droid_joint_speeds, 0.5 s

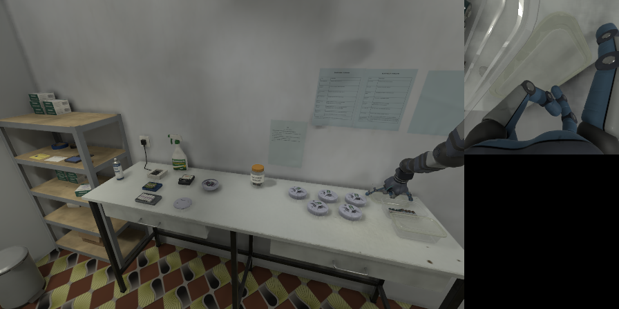R joints 2 24 39 -1 -43 -1, 479 -15 13, 34 0 -94, 94 -2 34, 0, tips 0 27 99, 101 0 139, 0 37 147, -101 0 139. Torso joints 642. Base. Camera -656 526 693, 88 26 -40, 28 -96 -2

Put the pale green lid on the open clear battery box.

[0.00, 0.04, -0.12, 0.00, 0.08, 0.00, 1.00, 0.000, 0.000, 0.000, -0.014, 0.000, 0.008, 0.000, 0.000, 0.000, 0.014, 0.000, 0.008, 0.000, 0.000, 0.000, 0.000]
